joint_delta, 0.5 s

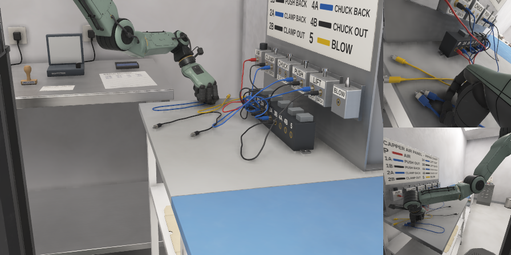R joints -46 31 54 -36 -91 113, 579 340 -3, 11 9 -99, 45 -89 -3, 0, tips 22 47 129, 26 63 131, 8 52 78, -13 49 70. Torso joints 764. Base. Camera 219 -1326 477, 17 93 -32, 98 -18 -1

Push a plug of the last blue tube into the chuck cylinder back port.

R482461573494434474500t500504498i499496498m500502499r500502498
